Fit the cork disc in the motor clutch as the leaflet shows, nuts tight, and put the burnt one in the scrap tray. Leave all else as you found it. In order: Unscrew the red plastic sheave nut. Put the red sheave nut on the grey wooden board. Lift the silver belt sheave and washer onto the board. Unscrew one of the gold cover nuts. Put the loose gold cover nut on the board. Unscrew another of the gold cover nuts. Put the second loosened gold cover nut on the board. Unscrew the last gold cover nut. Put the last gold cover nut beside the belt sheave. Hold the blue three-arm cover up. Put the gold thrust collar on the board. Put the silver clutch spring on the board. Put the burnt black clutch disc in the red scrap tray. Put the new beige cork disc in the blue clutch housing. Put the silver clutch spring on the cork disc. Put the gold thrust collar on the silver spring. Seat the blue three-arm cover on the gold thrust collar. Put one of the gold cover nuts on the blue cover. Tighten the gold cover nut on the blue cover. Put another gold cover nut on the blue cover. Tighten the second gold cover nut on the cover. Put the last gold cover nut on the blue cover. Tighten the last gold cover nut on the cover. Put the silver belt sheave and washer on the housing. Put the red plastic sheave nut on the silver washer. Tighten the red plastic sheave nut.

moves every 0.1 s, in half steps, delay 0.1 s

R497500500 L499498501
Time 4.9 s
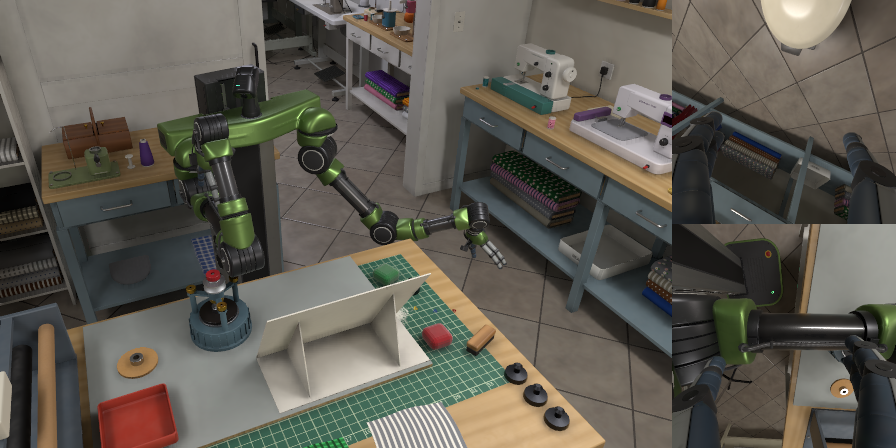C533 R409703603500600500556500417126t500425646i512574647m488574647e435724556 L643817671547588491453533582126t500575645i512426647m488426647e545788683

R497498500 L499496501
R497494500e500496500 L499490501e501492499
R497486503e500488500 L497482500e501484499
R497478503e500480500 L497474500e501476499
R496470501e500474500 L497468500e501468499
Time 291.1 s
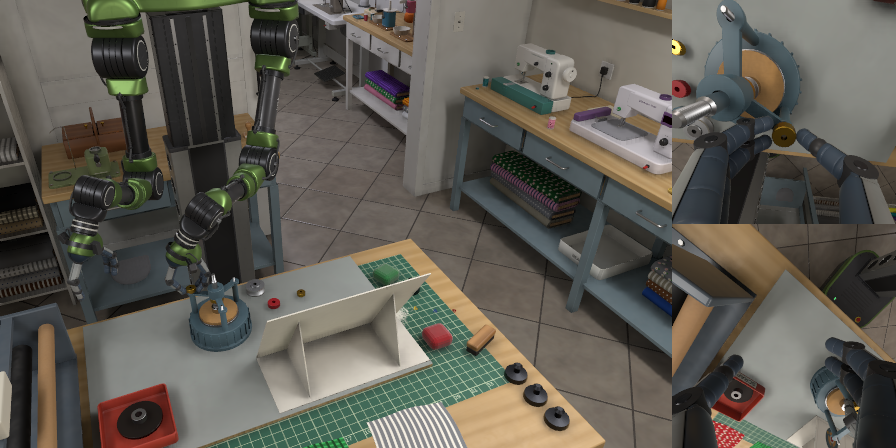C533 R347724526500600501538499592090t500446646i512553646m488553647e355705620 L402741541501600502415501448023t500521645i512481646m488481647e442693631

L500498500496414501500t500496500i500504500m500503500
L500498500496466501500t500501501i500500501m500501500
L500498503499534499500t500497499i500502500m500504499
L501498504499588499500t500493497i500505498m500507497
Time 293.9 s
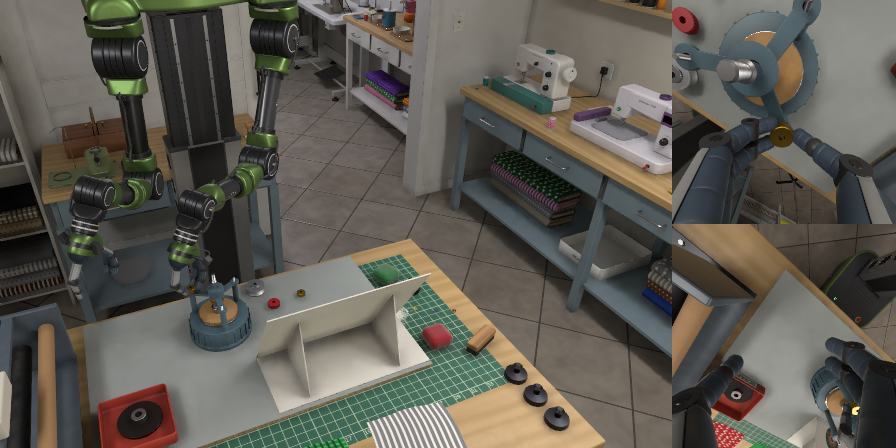C533 R347724526500600501538499592090t500446646i512553646m488553647e355705620 L401741541500600500446500416016t500517644i512484646m488484646e441696637

L501498504500622500500t500486495
L501498504499632501500t500486494
L501498504500636503500
L501496504501636501500
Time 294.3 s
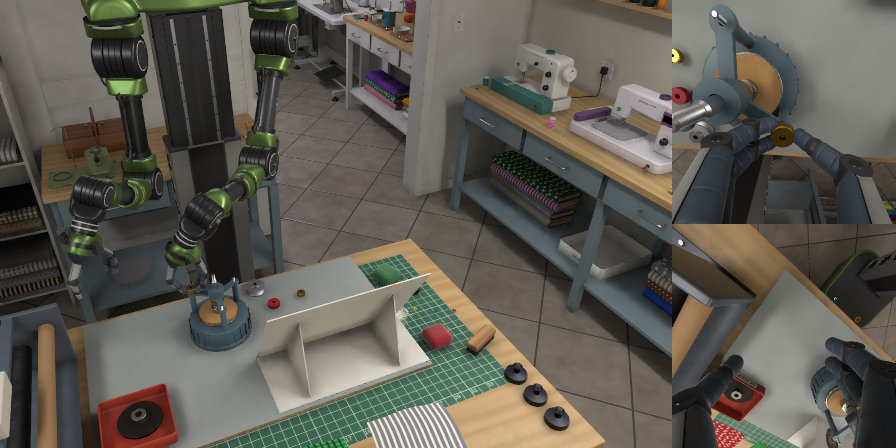C533 R347724526500600501538499592090t500446646i512553646m488553647e355705620 L401741541501600500404501472015t500517644i512485646m488485646e442693631

L501496504501636501500
L501496504501628501500t500489496i500508497m500509497
L501496504503588503500t500496499i500503499m500503499
L501496504501534501500t500501500i500499500m500499500
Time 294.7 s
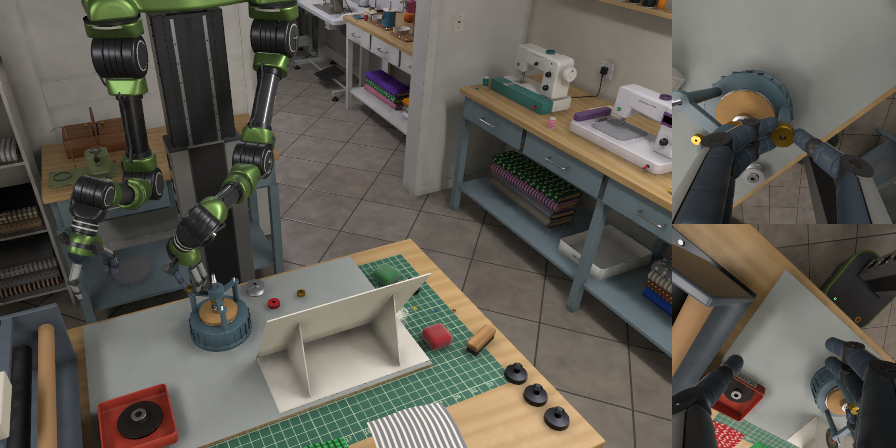C533 R347724526500600501538499592090t500446646i512553646m488553647e355705620 L401741542501600499413501549015t500517644i512485646m488485646e440684618

L500498503501466501500t500502500i500499500m500498500
L501498501500414500500t500503500i500498500m500497500
L501498501500382500500t500504500i500497500m500497500
L500498503500372500500m500497500
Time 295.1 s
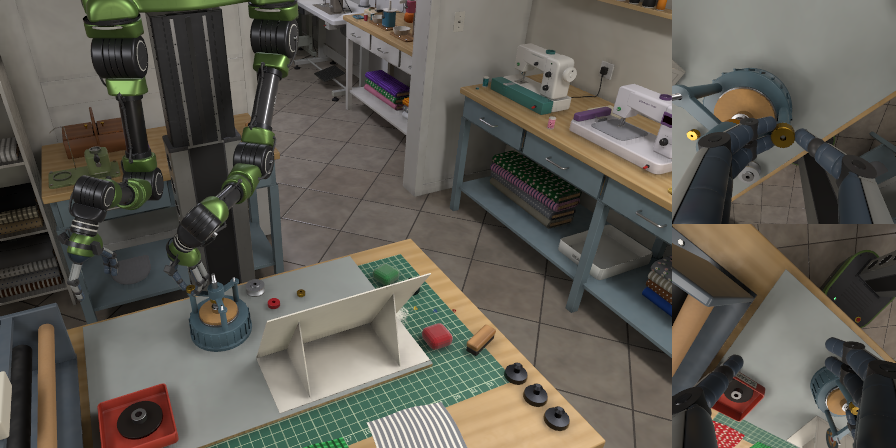C533 R347724526500600501538499592090t500446646i512553646m488553647e355705620 L401741541501600500404501528021t500521645i512483646m488482646e440685619

L500498503499370501500i500496500m500497500
L501498501499368501500t500497501i500504500m500504500
L501498501499368501500t500497501
L500498500497376500500t500496500
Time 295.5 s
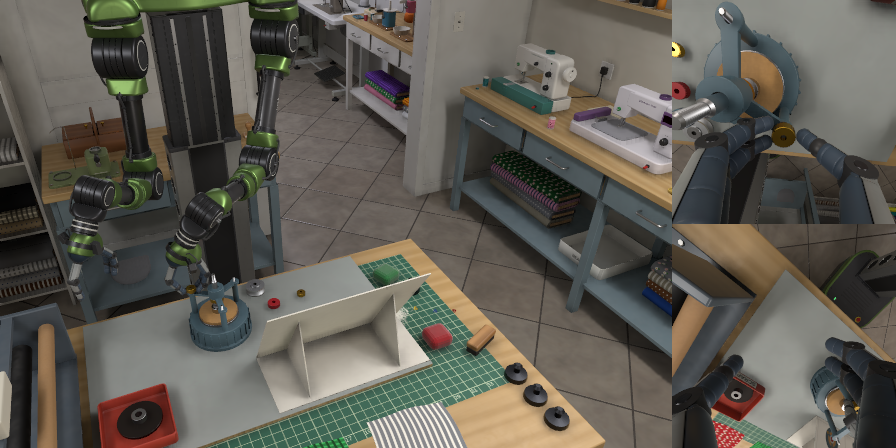C533 R347724526500600501538499592090t500446646i512553646m488553647e355705620 L402741541501600501414501449023t500521645i512482646m488481646e442693631

L500498500497414500500t500495500m500503500
L499498501497464500500t500496499i500502499m500503499
L498500504499530499500t500491496i500507497m500508497
L500500506499582499500t500486494i500512496m500513495
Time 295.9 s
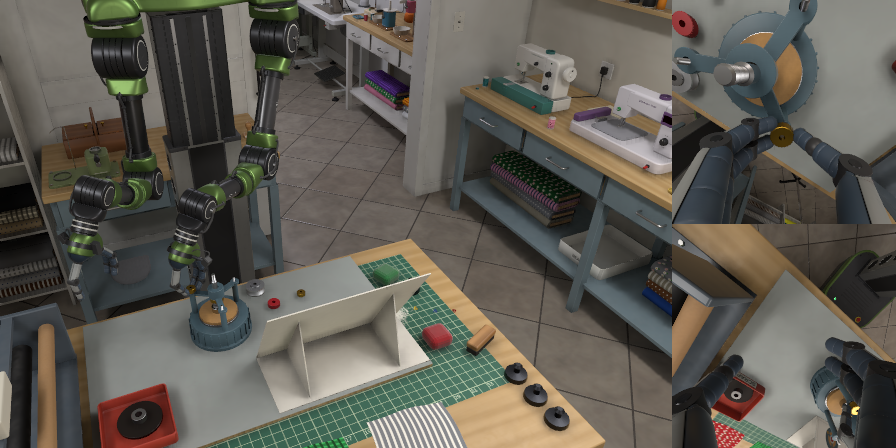C533 R347724526500600501538499592090t500446646i512553646m488553647e355705620 L402741541500600501445500417017t500518645i512484646m488483647e441696636

L500500506500614500500t500486493i500513495m500513495
L500498506499624501500t500485494
L500498506500628503500i500511496
L501496504500628503500i500513495
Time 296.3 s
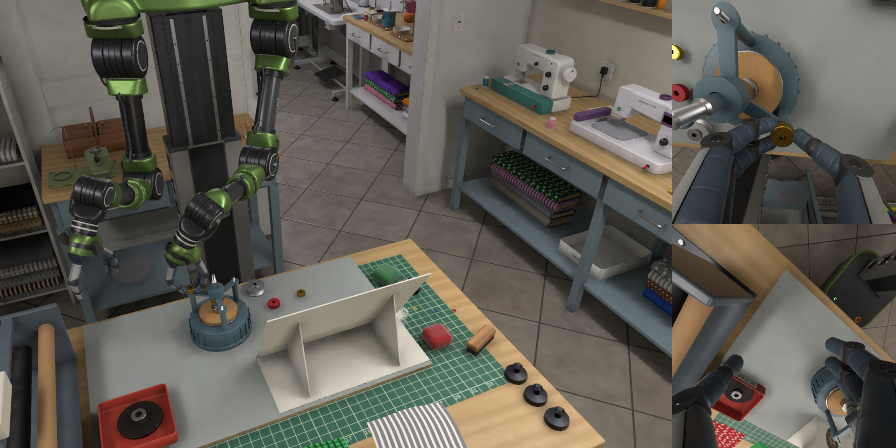C533 R347724526500600501538499592090t500446646i512553646m488553647e355705620 L401741542501600500405501469014t500517644i512485646m488486645e442693631

L503496500501628501500m500508497
L501496499501620501500i500517494
L500496497501584501500m500505498
L500496497
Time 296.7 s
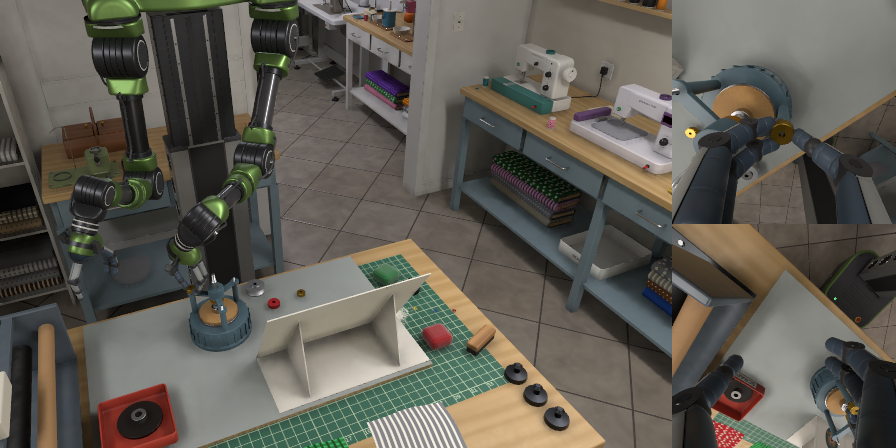C533 R347724526500600501538499592090t500446646i512553646m488553647e355705620 L402741542501600500410500543013t500516644i512482647m488490644e440685620

Li500519493m500502500
hold
hold
Lt500490496i500515494m500500499
L499496496499496499500t500497499i500505499m500500499
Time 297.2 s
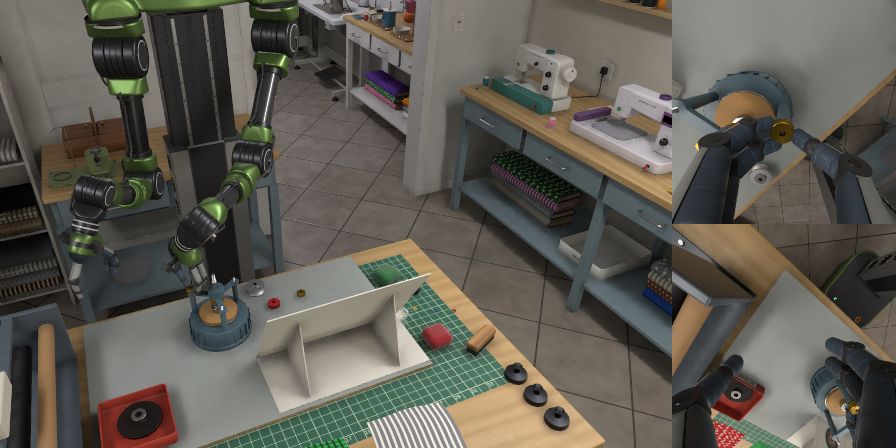C533 R348724526500600501538499592090t500446646i512553646m488553647e355705620 L402741543500600500415500552012t500516644i512482647m488491645e439683617

L497496494499494499500t500501500i500499500m500499500
L497494494499494499500
L499478496499494501500t500502500i500499500m500498500
L499456496499494501500t500503500i500498500m500497500
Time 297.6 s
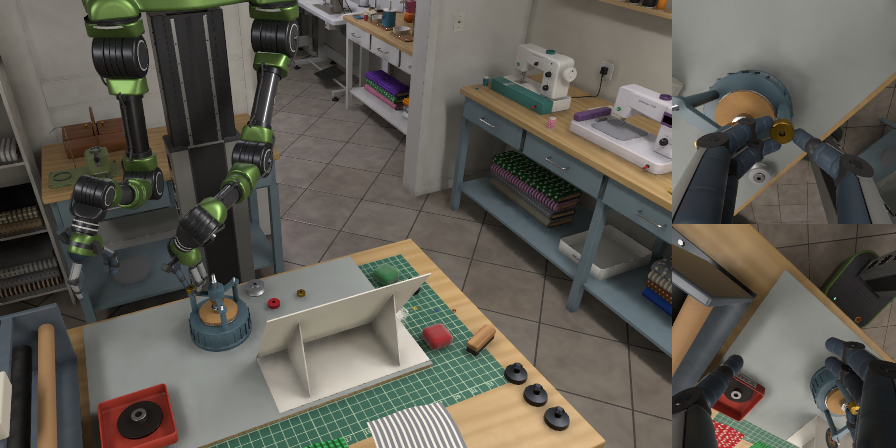C533 R348724526500600501538499592090t500446646i512553646m488553647e355705620 L402741543500600501413500550015t500517644i512480647m488490645e439683617

L500426497500484500500t500509500i500493499m500488500
L507410505500472497500t500508501i500494500m500486501
L519396512499462499500i500496500m500489502
L535394520500458500500i500499500
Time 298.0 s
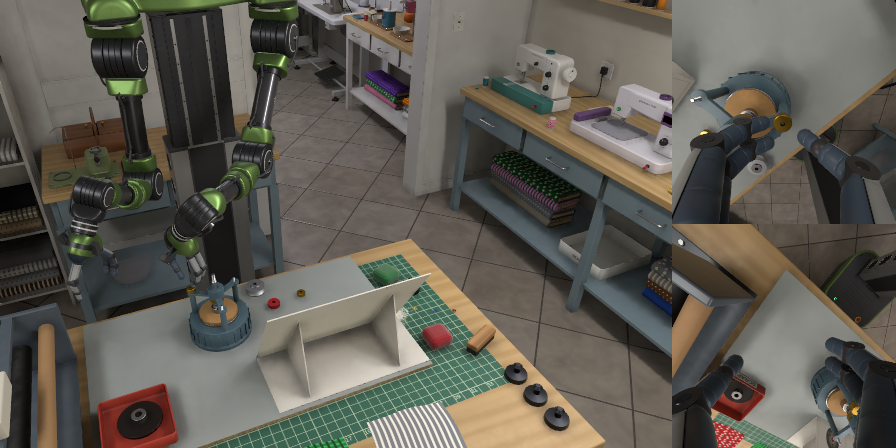C533 R347724526500600501538499592090t500446646i512553646m488553647e355705620 L401730541500600500409500542030t500525645i512475647m488480645e440684618

L557408529500458500500
L575434537500460500500m500499500
L594472543500460500500
L607504548503462500500
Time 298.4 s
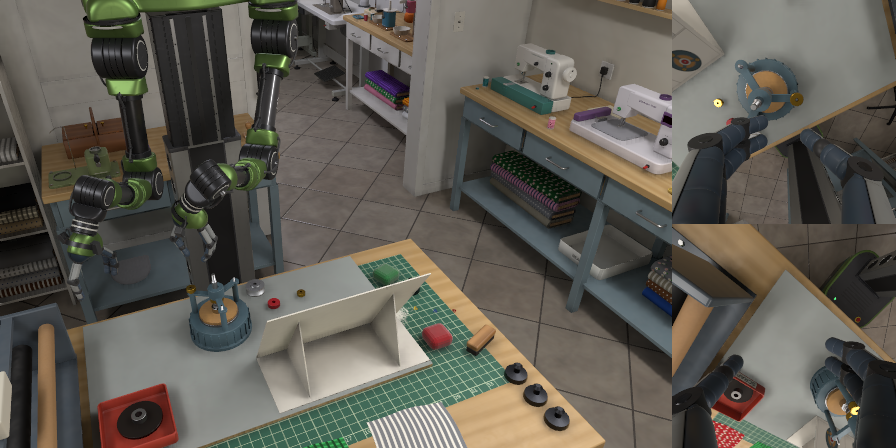C533 R347724526500600501538499592090t500446646i512553646m488553647e355705620 L410714546500600499402500517035t500527645i512474647m488475647e444688623

L611532553503464500500
L608550553501466499500
L604564551501470499500
L600572547499472499500
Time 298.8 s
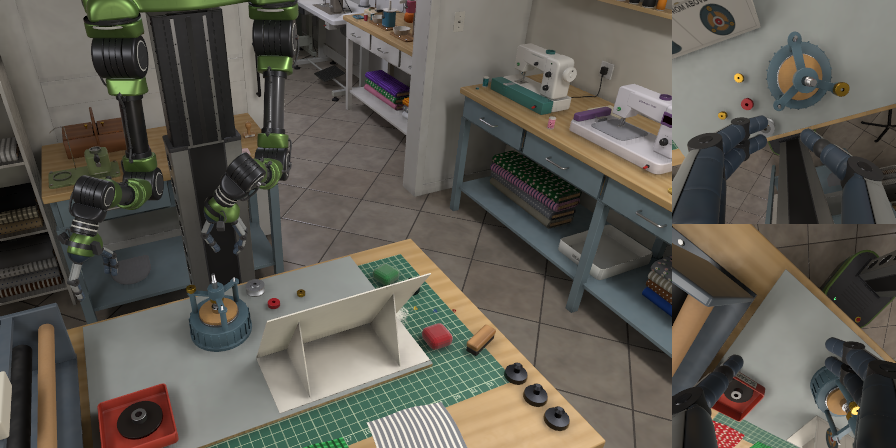C533 R347724526500600501538499592090t500446646i512553646m488553647e355705620 L429718555500600500400500495035t500527645i512474647m488474647e452696635

L596578545499476499500
L593582545499478499500
L592584543500480500500
L589586543501482499500
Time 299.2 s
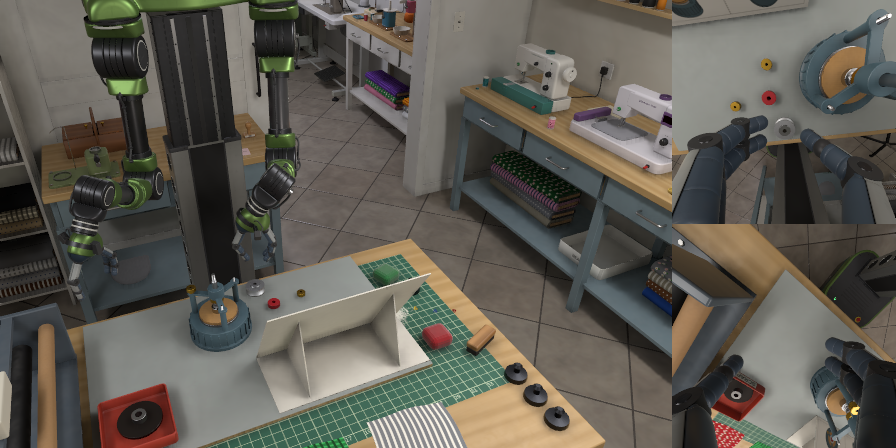C533 R347724526500600501538499592090t500446646i512553646m488553647e355705620 L446731563500600500402500479035t500527645i512474647m488474647e457702649

L586590540501486499500
L583592540499488499500
L579592539499492499500
L574588536
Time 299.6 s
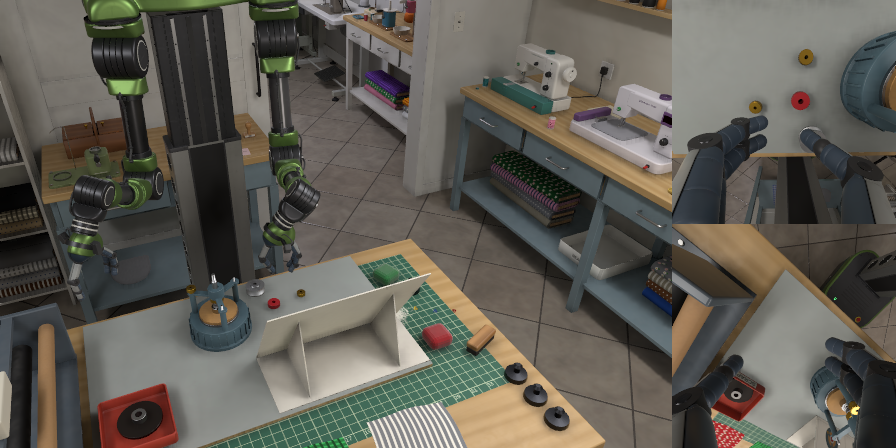C533 R347724526500600501538499592090t500446646i512553646m488553647e355705620 L462748570500600500405500469035t500527645i512474647m488474647e459704659

L554574526
L532554517500498500500
L514532509
L505516506
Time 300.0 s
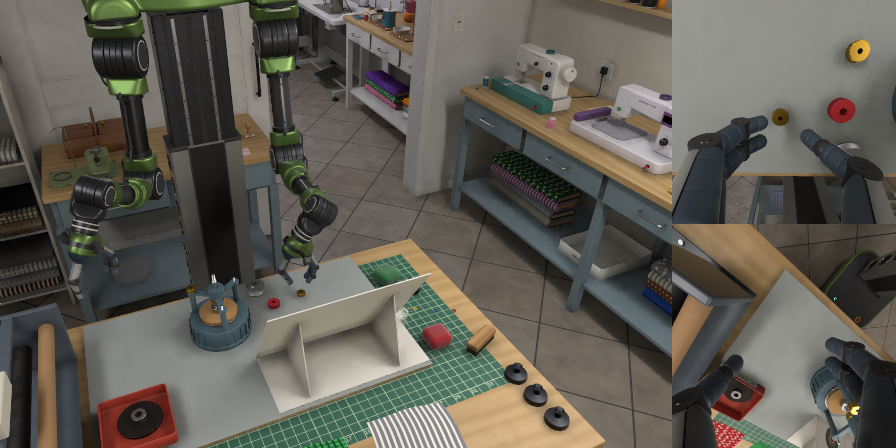C533 R348724526500600501538499592090t500446646i512553646m488553647e355705620 L473762575499600500406500467035t500527645i512474647m488474647e460704662

L503506503
hold
hold
hold
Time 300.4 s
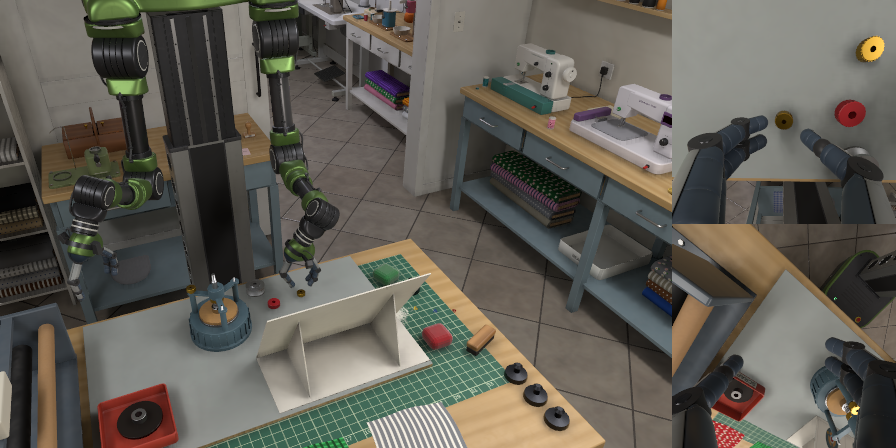C533 R347724526500600501538499592090t500446646i512553646m488553647e355705620 L473764575500600500406500467035t500527645i512474647m488474647e460704662

hold
hold
L499500501
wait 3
L499510501
L497524500
L496536501
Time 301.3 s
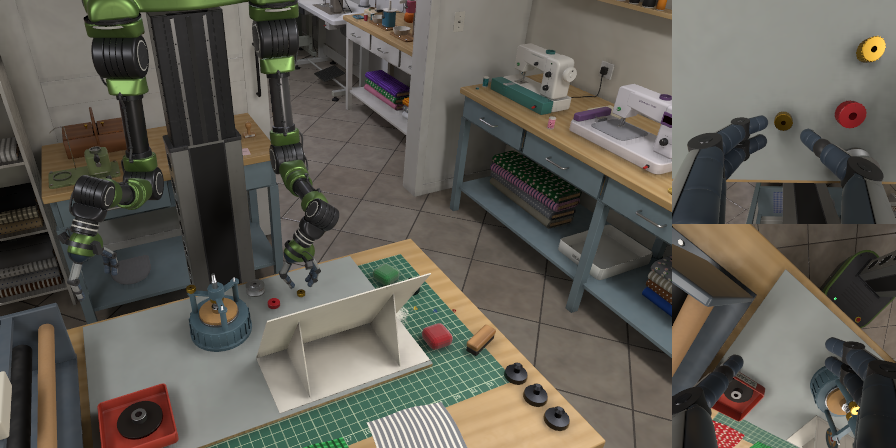C533 R347724526500600501538499592090t500446646i512553646m488553647e355705620 L473765575500600500406500467035t500527645i512474647m488474647e460704662

L497542503
L500536503499500499500
L500528503t500496500i500505500m500504500
L500518503t500489500i500511500m500511500
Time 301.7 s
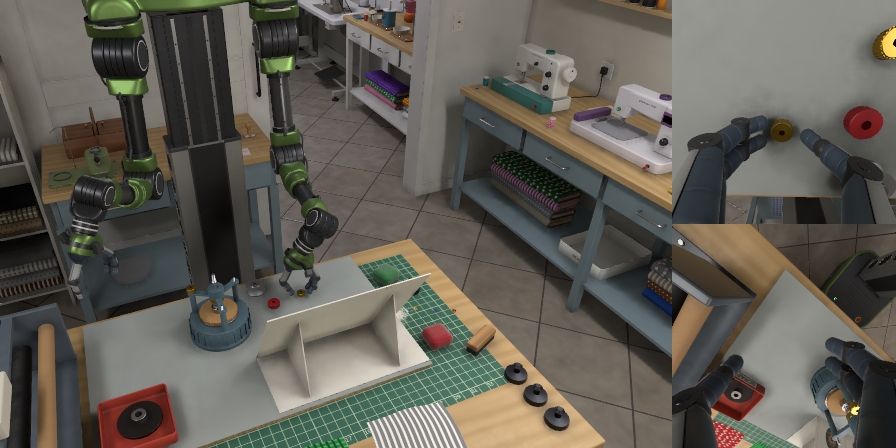C533 R347724526500600501538499592090t500446646i512553646m488553647e355705620 L473772575500600500406500467035t500527645i512474647m488474647e460704661

Lt500497499i500503499m500503499
Lt500498500i500503500m500502500
Lt500499500i500501500m500501500
Lt500494499i500505499m500505499
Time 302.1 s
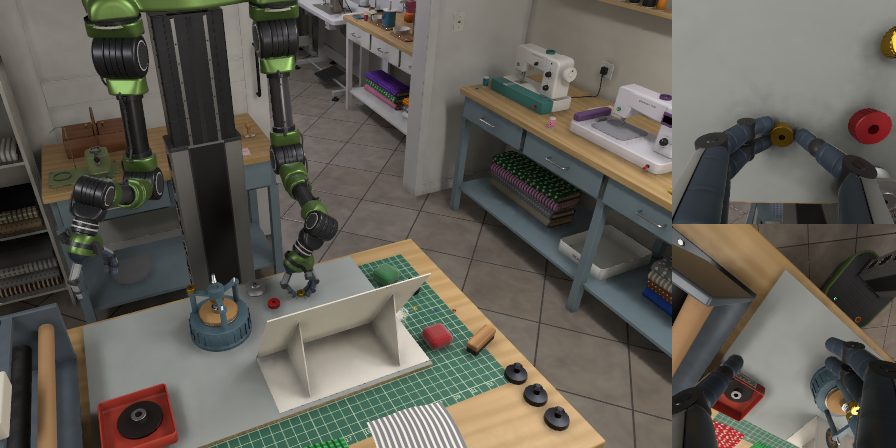C533 R347724526500600501538499592090t500446646i512553646m488553647e355705620 L473774575500600500406500467024t500521645i512480647m488480646e460704661

Lt500498500i500503500m500503500
Li500501500m500501500
L499496501t500496499i500504499m500503499
L493480498500496500500t500491497i500507498m500506498
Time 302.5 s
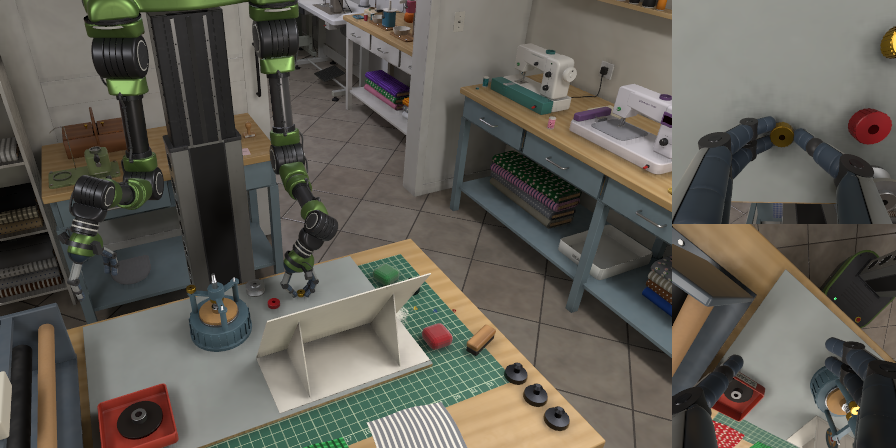C533 R348724526500600501538499592090t500446646i512553646m488553647e355705620 L473774575500600500406500467019t500518645i512483647m488482646e460704661

L483460494500490500500t500490496i500508497m500508497
L464440484500478500500i500508497
L443426474500468500500t500491497i500509497m500509498
L426418467500460500500
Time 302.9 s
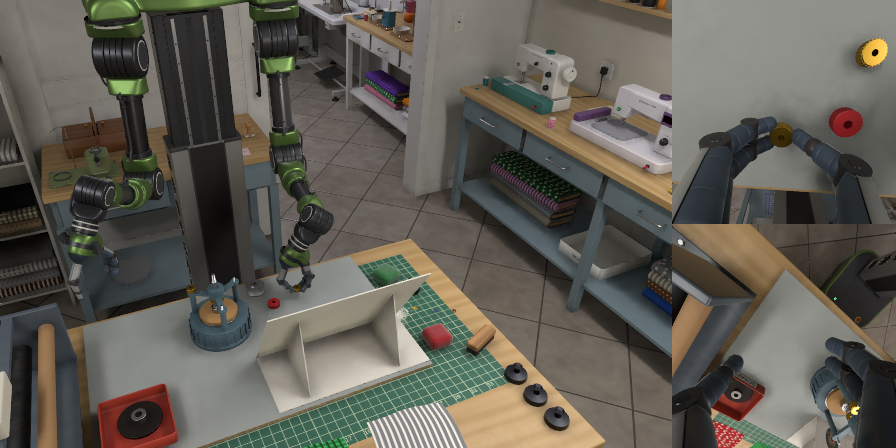C533 R348724526500600501538499592090t500446646i512553646m488553647e355705620 L469767573500600500409500459016t500516644i512484646m488483646e459704663

L419416463500456500500
L417416463499454501500
L415416461499454501500
L415416461499454501500
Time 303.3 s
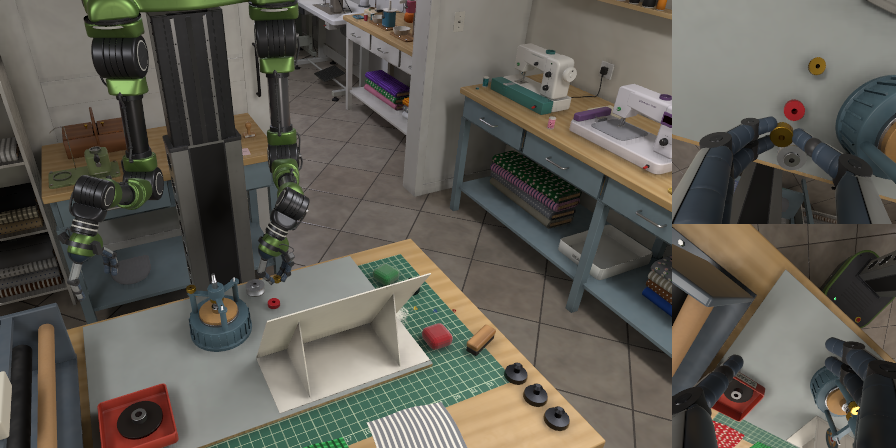C533 R347724526500600501538499592090t500446646i512553646m488553647e355705620 L454752566501600500424501436016t500516644i512484646m488484647e457704663

L415418461499454501500
L414418460499454501500
L415422461499456501500
L425432466499462501500
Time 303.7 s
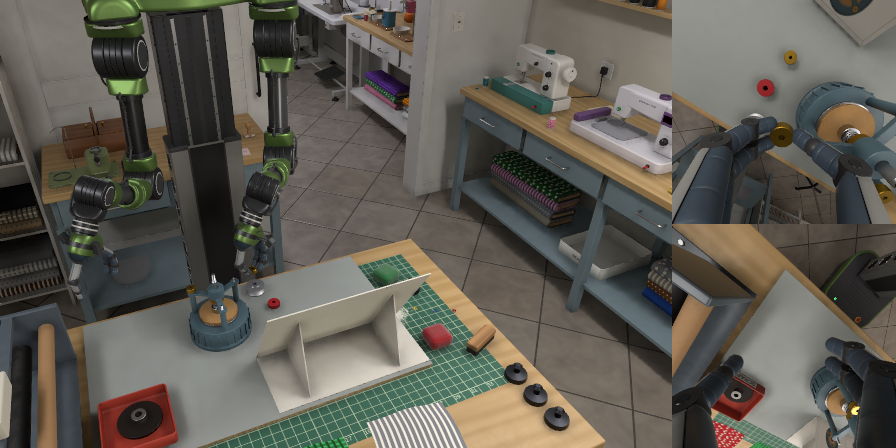C533 R347724526500600501538499592090t500446646i512553646m488553647e355705620 L439737558501600500445500417016t500516644i512484646m488484647e454704657

L440450474500470500500
L461476484500480500500
L478496493
L492504500499494501500
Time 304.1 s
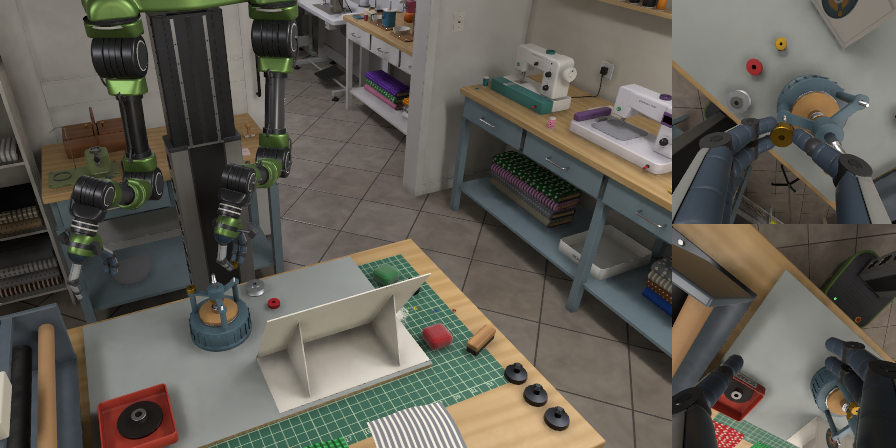C533 R347724526500600501538499592090t500446646i512553646m488553647e355705620 L429730553501600500460500408016t500516644i512484646m488484647e451702650

L497504500
hold
hold
L500498503
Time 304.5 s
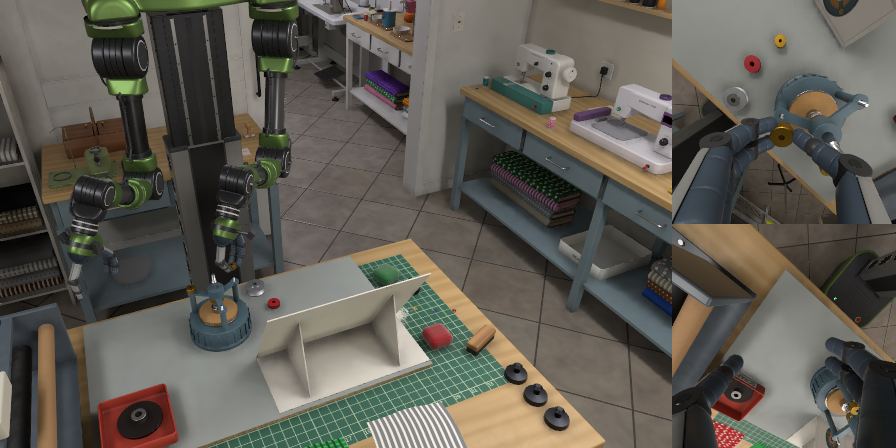C533 R347724526500600501538499592090t500446646i512553646m488553647e355705620 L428731552500600500462500408016t500516644i512484646m488484647e450702650

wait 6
L501498504
hold
hold
hold
L503512503
L503524503
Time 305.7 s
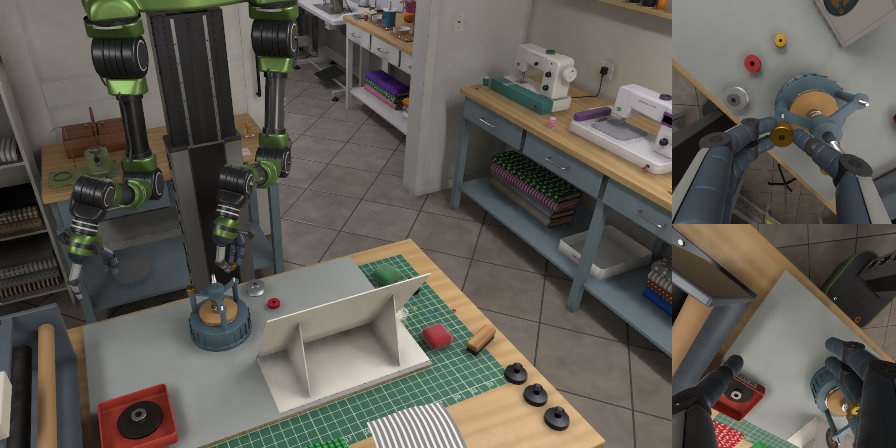C533 R347724526500600501538499592090t500446646i512553646m488553647e355705620 L428731553500600500462500408016t500516644i512484646m488484647e450702650

L503532503
L503530503m500509496
L501520504
L501512504500500500500
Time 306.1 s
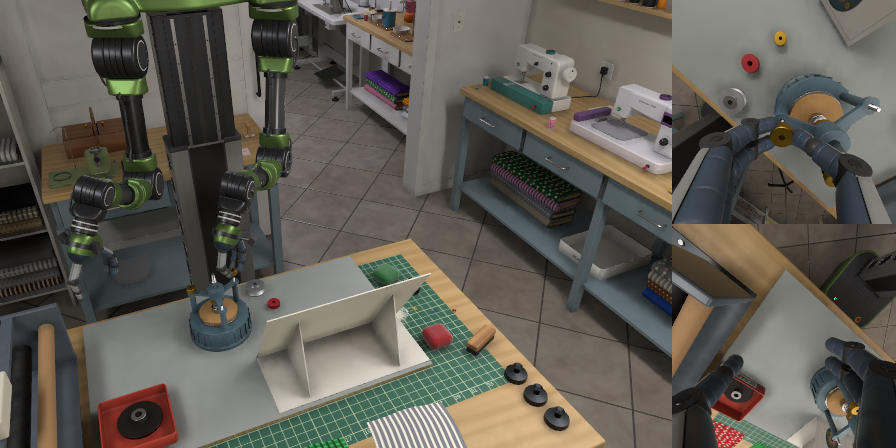C533 R347724526500600501538499592090t500446646i512553646m488553647e355705620 L429736553500600500462500408016t500517645i512484646m488484646e451702651

L500508503
L500510503
L501510501
L503510503
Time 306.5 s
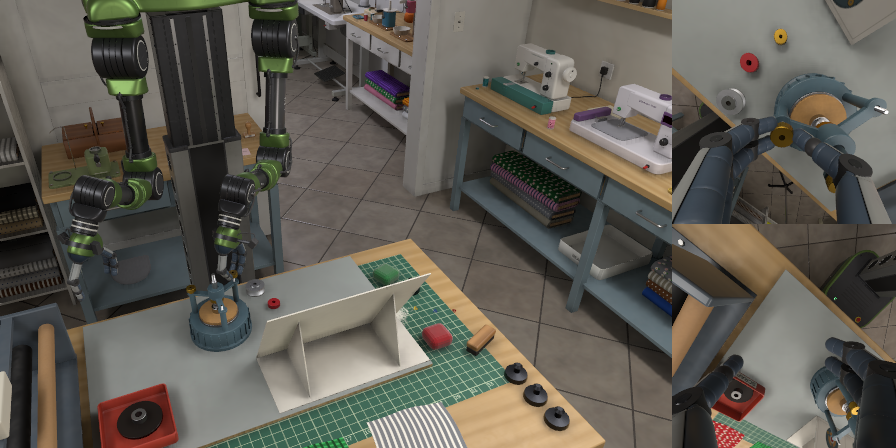C533 R347724526500600501538499592090t500446646i512553646m488553647e355705620 L428738553500600500462500408016t500517645i512484646m488484646e451702652

hold
hold
hold
L500504503
L500508503500508500500
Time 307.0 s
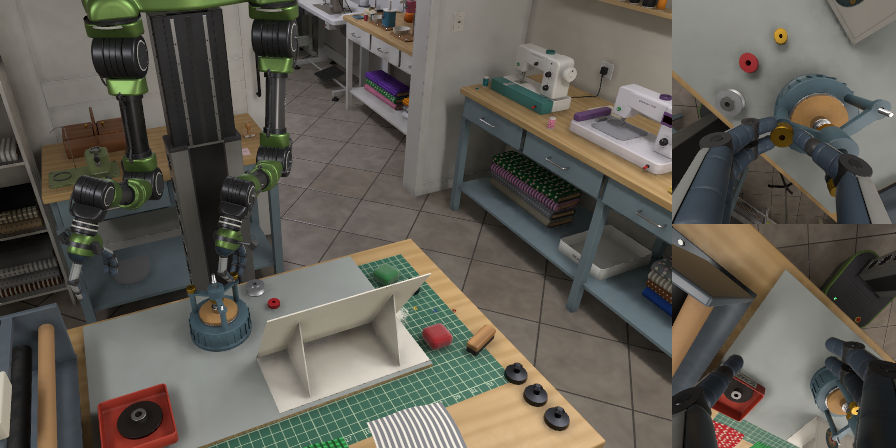C533 R347724526500600501538499592090t500446646i512553646m488553647e355705620 L429739553500600500462500408016t500517645i512484646m488484646e451702652

L500508503501546499500
L501502504501588499500
L500500506500616500500
L500500506500628503500
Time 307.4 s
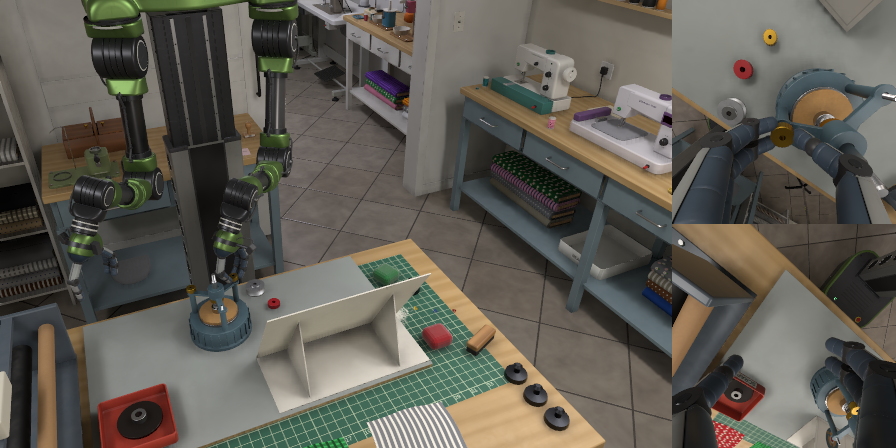C533 R347724526500600501538499592090t500446646i512553646m488553647e355705620 L428740553501600501441501420016t500517645i512485646m488485646e451702651

L500500506500630503500i500507498m500507498
L500500506501630501500
L501500507501630501500
L503500506501624501500t500492497i500506498m500505498
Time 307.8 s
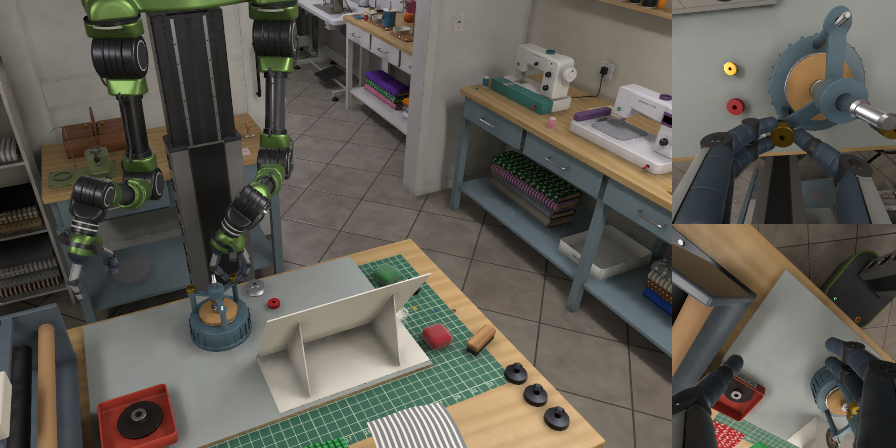C533 R347724526500600501538499592090t500446646i512553646m488553647e355705620 L428741553501600499401501486016t500517645i512485646m488485646e452699641

L503498506503584503500t500497499i500502499m500502499
L501498504503532500500t500501500i500499500m500499500
L501500504501464499500t500502500i500498500m500498500
L503500503500412500500t500504500i500497500m500497500
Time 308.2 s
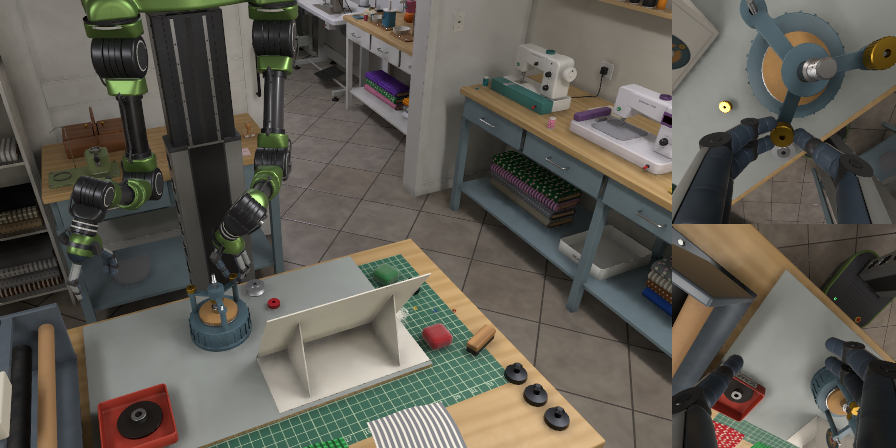C533 R347724526500600501538499592090t500446646i512553646m488553647e355705620 L428740553500600500409500540018t500518645i512483646m488483646e452695632

L501498501499380501500t500504500i500496500m500496500
L500498500499370501500m500497500
L500498500499368501500
L500498500497368500500t500497501i500504500m500503501
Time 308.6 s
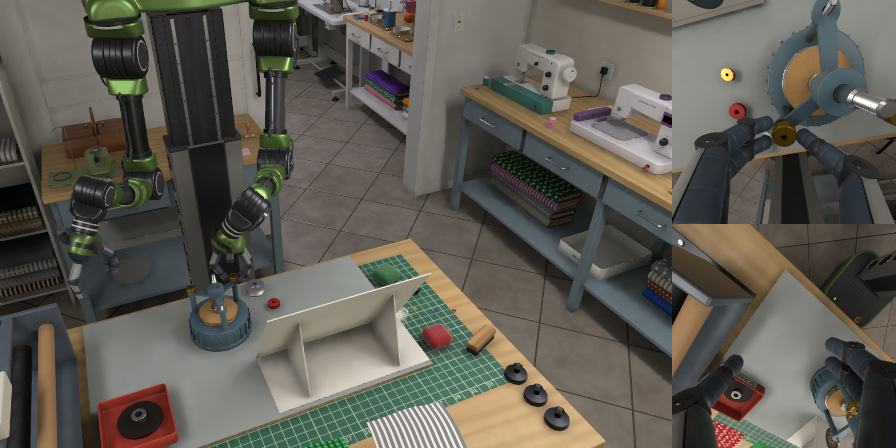C533 R348724526500600501538499592090t500446646i512553646m488553647e355705620 L429741553501600501402501479026t500522645i512480647m488480646e452699642

L501496499497368500500i500505500
L501496499496376498500t500496500i500505500m500504500
L500496500494414500500t500498500i500501500m500501500
L500498500497466500500t500495498i500502499m500502499
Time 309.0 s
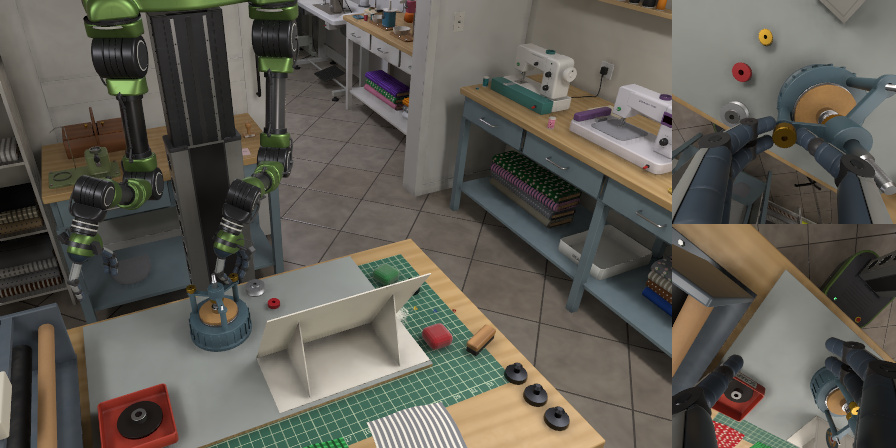C533 R347724526500600501538499592090t500446646i512553646m488553647e355705620 L429741553500600502448502415021t500521646i512483647m488482647e451702651

L500498503499532499500t500492497i500505498m500505498
L500498503500586500500
L498498504500620500500
L500498506500632503500t500491497i500506498m500505499
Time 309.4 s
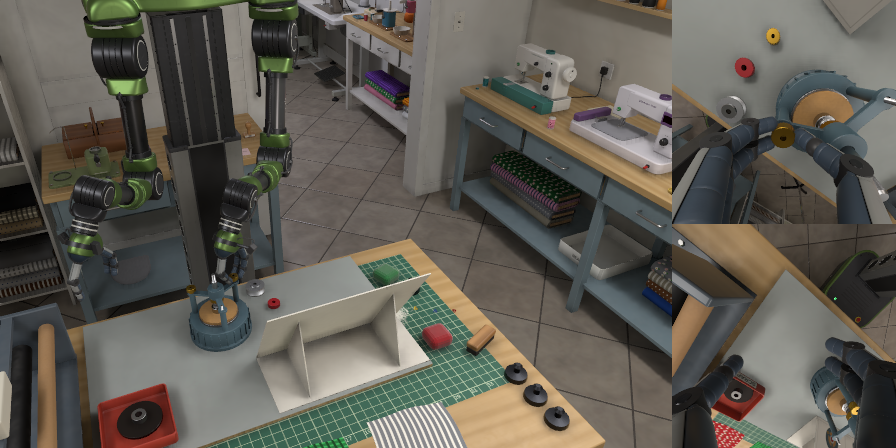C533 R347724526500600501538499592090t500446646i512553646m488553647e355705620 L429741553501600501444501417017t500518645i512484646m488484646e451702651

L500498506500634503500t500490497i500507498m500506499
L500498506500634503500t500489496m500506498
L500498506501634501500m500506498
L500498506501626501500t500492497i500506498m500505498
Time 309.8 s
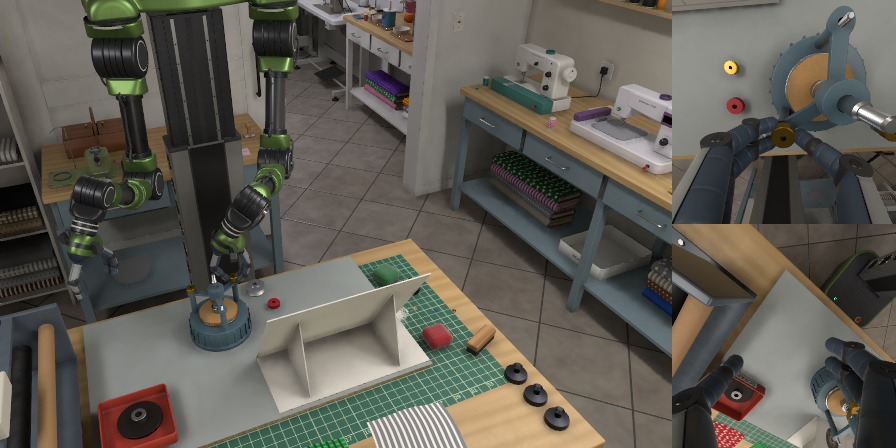C533 R347724526500600501538499592090t500446646i512553646m488553647e355705620 L428741553501600500401501485016t500518645i512485646m488485646e452699641

L500496506501586501500t500498499i500502499m500502499
L501496504501532501500t500501500i500499500m500499500
L501498504501464501500t500503500i500498500m500498500
L503498503500412500500t500504500i500498500m500497500
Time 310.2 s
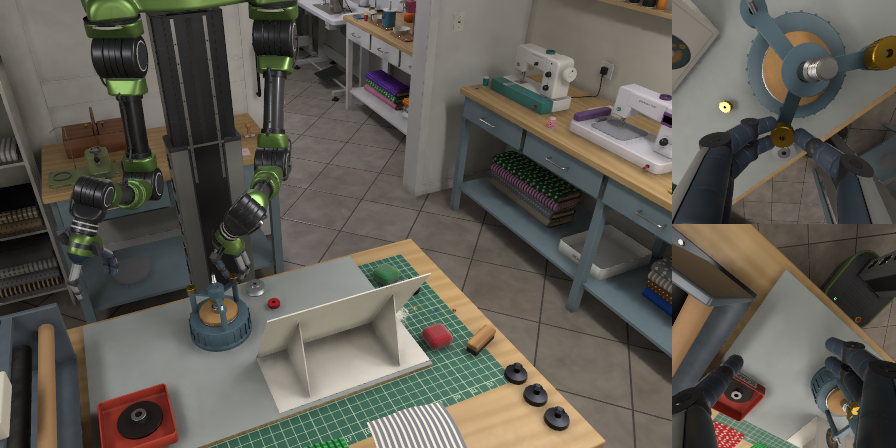C533 R347724526500600501538499592090t500446646i512553646m488553647e355705620 L428741553500600500409501540018t500518645i512483646m488484646e451695632

L501498501500382500500t500504500i500497500m500496500
L501498501500370500500t500502500m500497500
L500498500499368501500t500501500i500497500m500497500
L500498500497368500500t500497500i500504500m500503500
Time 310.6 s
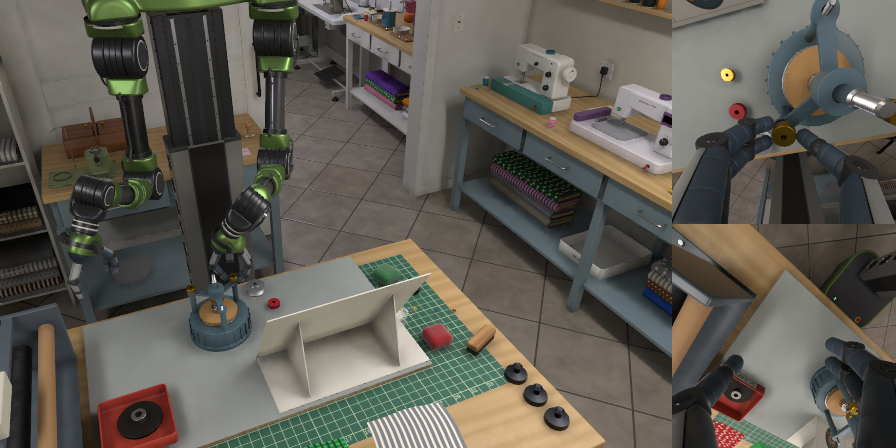C533 R347724526500600501538499592090t500446646i512553646m488553647e355705620 L429741553501600501402501479025t500523645i512481646m488480646e452699642

L500498500497368500500
L501498499496376498500t500496500
L500498500494414500500t500501500i500503500m500504500
L500496500494464500500t500498500m500501500
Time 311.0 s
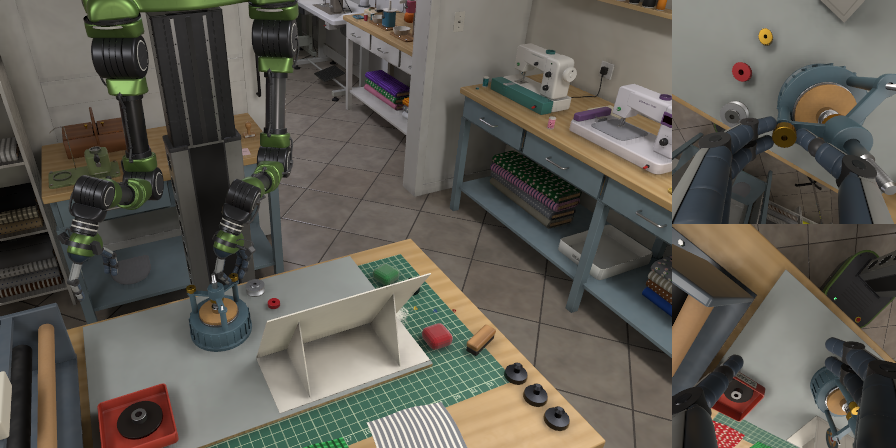C533 R347724526500600501538499592090t500446646i512553646m488553647e355705620 L429741553500600502448502415021t500521645i512484646m488482646e451702651

L500498503497532500500t500494498i500504498m500503499
L500498503500586500500t500490497i500507497m500506498
L500498503500620500500t500495498i500505498m500503499
L498498504500632500500t500495498
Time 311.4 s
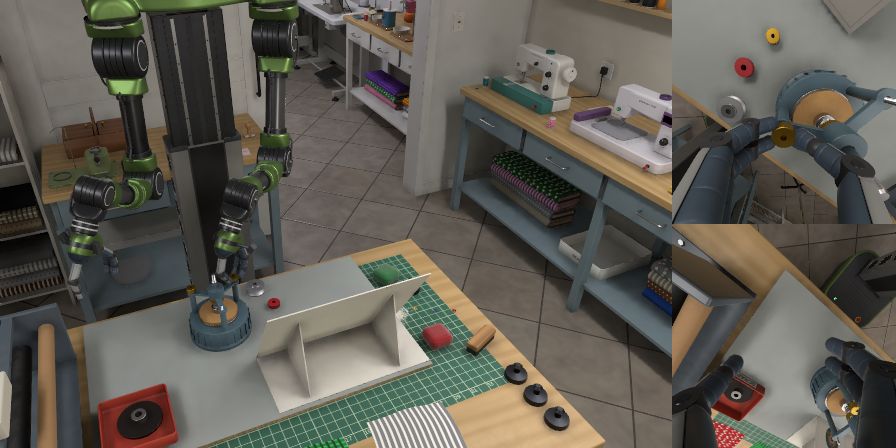C533 R347724526500600501538499592090t500446646i512553646m488553647e355705620 L429741553501600500444501417017t500519645i512485646m488484646e451702651

L498498504501634501500t500493498m500503499
L500498506501634501500t500492497i500506498m500504498
L500498506500634503500t500491497i500507498m500505498
L501496507500626503500t500494498i500505499m500504499
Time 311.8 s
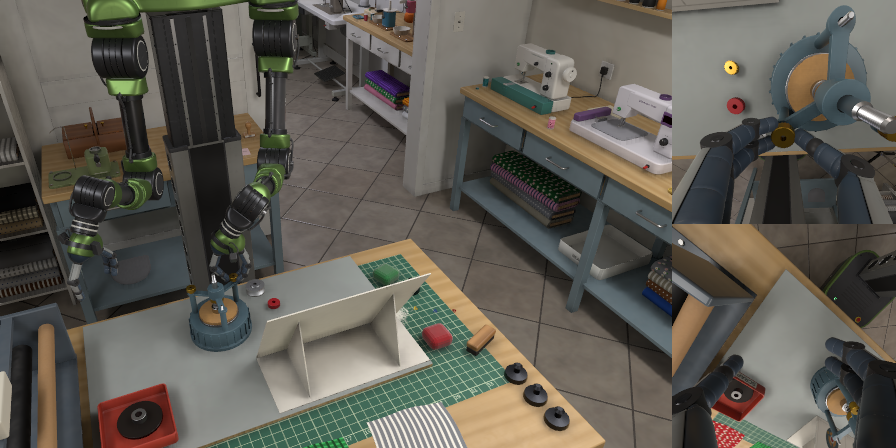C533 R347724526500600501538499592090t500446646i512553646m488553647e355705620 L428741553501600500401501485016t500518644i512485646m488485646e452699641

L500496506501584501500t500498500i500502500m500501500
L501498504503532500500t500501500i500499500m500499500
L501498504503464500500t500503500i500498499m500498500
L503498503500412500500t500504500i500497499m500497500
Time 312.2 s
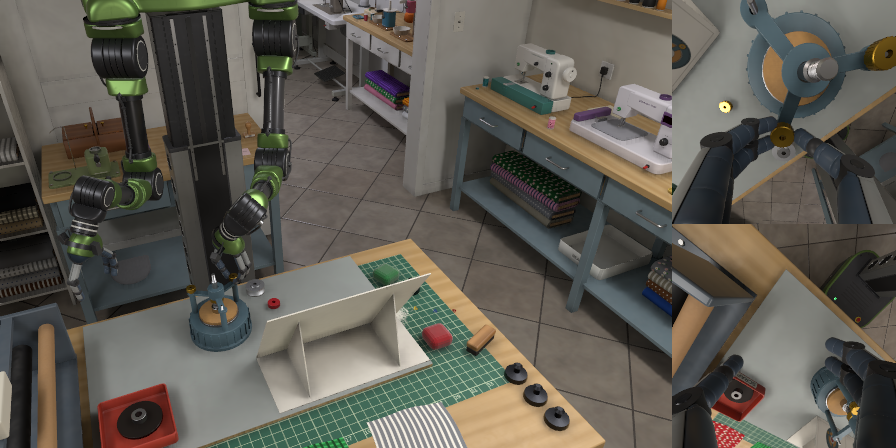C533 R347724526500600501538499592090t500446646i512553646m488553647e355705620 L428741553500600500408501540018t500519645i512484647m488484646e451695632

L501498501500380500500m500497500
L501498501499370501500t500501500
L500498500497368500500t500501500i500496500m500497500
L500498500497368500500t500498501i500502501m500503501
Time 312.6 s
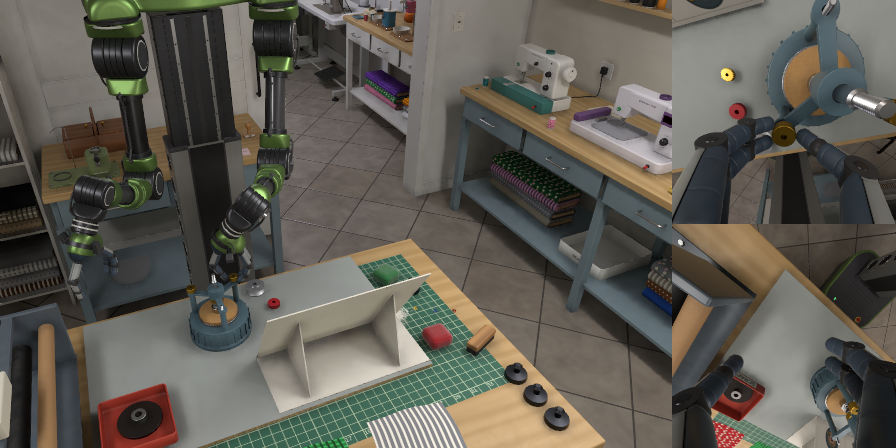C533 R347724526500600501538499592090t500446646i512553646m488553647e355705620 L429741553501600501402501479024t500522645i512481646m488480646e452699642

L500498500497366500500t500497501
L501498499496374501500
L501496499494412500500t500499500i500501500m500501500
L500496500t500496499i500502499m500502499
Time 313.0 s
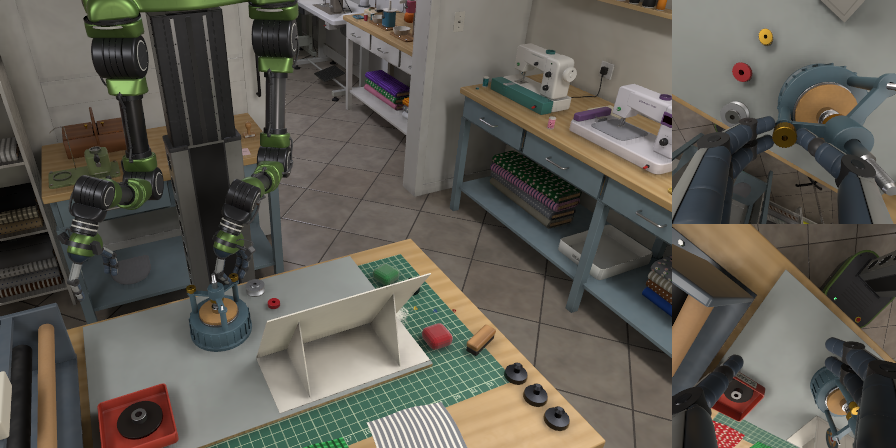C533 R347724526500600501538499592090t500446646i512553646m488553647e355705620 L429741553500600502448502415021t500521646i512482647m488483647e451702651

Lt500491497i500506498m500507498
Lt500491497i500506498
Lm500507498
L501498501500508500500i500506498
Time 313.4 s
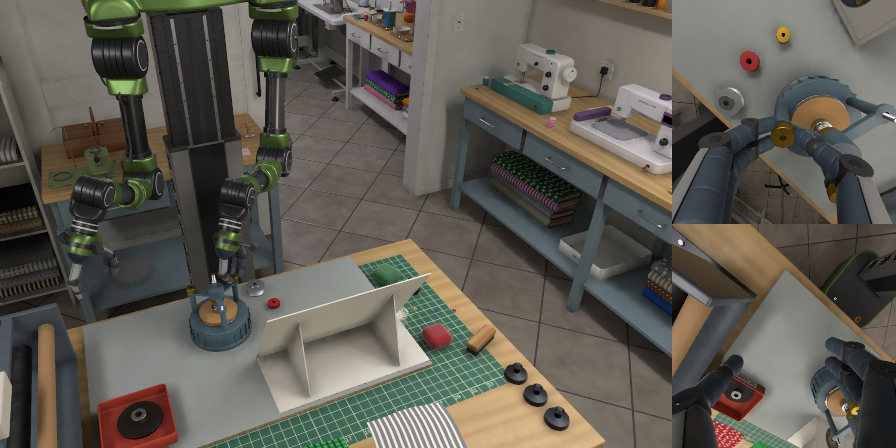C533 R347724526500600501538499592090t500446646i512553646m488553647e355705620 L429741553500600500465500406017t500518645i512484646m488484646e451702653

L500498503500546500500t500492497
L501498504500588500500m500507497
L500498506500620500500
L500498506501630501500t500491497
